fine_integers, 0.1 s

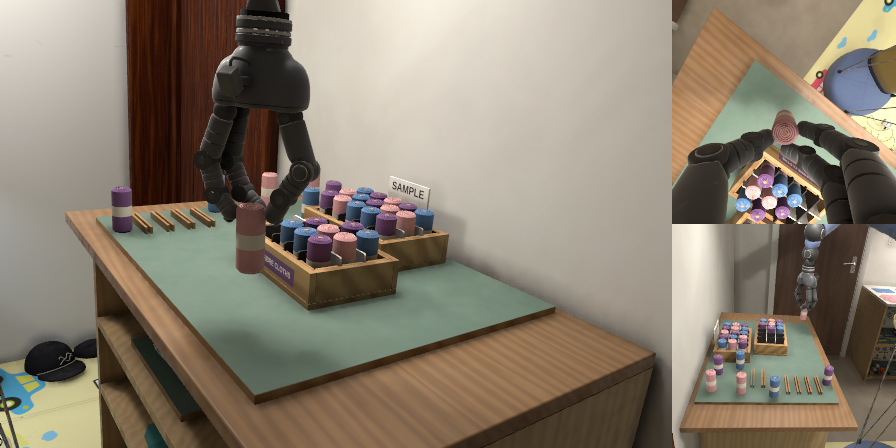R 580 -281 170, 0 0 -100, -79 61 0, 17, tips 0 -24 176, 15 25 178, -15 6 176. Base. Camera 479 -918 339, 29 92 -28, 96 -28 8
58017,-28079,17050,13777,-28190,23,1703,0,-2358,17597,1517,2545,17781,-1517,646,17617,0,0,0

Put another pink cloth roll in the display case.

60862,-24911,18681,13568,-28186,37,149,0,-1622,17356,1517,1695,17530,-1517,441,17545,-4,-6,-5
